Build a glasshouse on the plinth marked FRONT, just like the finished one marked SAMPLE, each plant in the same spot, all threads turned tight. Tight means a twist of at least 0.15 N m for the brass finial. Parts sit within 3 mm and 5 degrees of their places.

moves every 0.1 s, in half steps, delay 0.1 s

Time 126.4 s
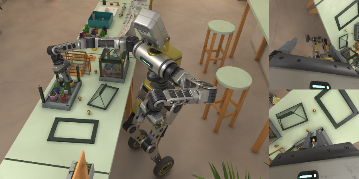C542 R402776578535593484458500409016e432738638 L519738456485597521443474578110e591704474

R485544473499470502500
R492530489501486503500
R497516498
hold
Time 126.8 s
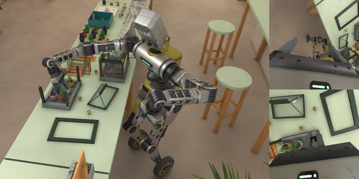C542 R400786570537593494483500401016e433740622 L519738456485597521443474578110e591705474

hold
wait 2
R498500499
R497504501497498501500
R497508501
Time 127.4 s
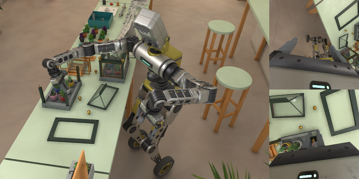C542 R399787570537593494483501401016e433740621 L519738456485597521443474578110e590705474

R499510502
R500510500
R500512500
R500512500
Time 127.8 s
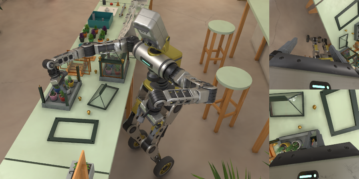C542 R399789570537593493484499401016e433741622 L519738456485597521443474578110e590705474

R498514499
R498512499
R499510497
R499512497
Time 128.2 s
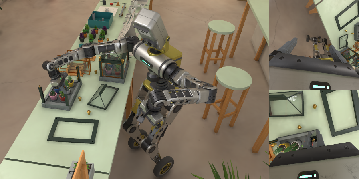C542 R399792571537593494484500401016e433742621 L519738456485597521443474578110e590705474

R498512499
R498510499
R500510500
R500512500
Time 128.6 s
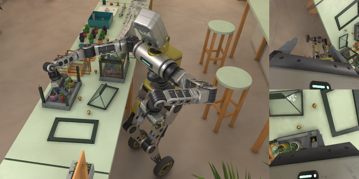C542 R399794570537593494484500401016e433743621 L519738456485597521443474578110e590705474

R498510499
R498506499
hold
hold
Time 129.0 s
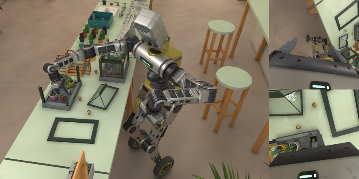C542 R399796570537593494484500401016e433744621 L519738456485597521443474578110e590705474

R498502499500500500514
hold
R500500500
hold
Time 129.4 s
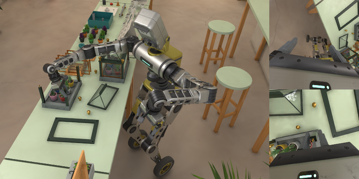C542 R399796570537593494484500401030e433744620 L519738456485597521443474578110e591705474

hold
hold
R497492501
R493478501
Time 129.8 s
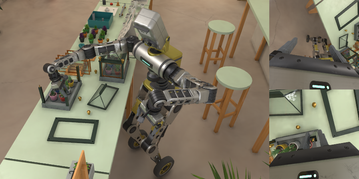C542 R399796570537593494484500401030e433744621 L519738456485597521443474578110e590705474

R488454500
R486432504
R490414510499500502500
R494412519
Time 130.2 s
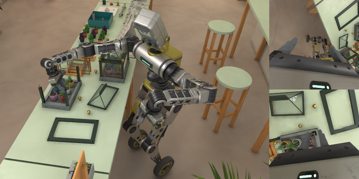C542 R396785571537593494484500401030e433739619 L519738456485597521443474578110e590705474

R496432544500500504500
R499458571502500505489e495476582 Le500500500
R500488598502500508500e500482610
R499510616503500511500e511494623
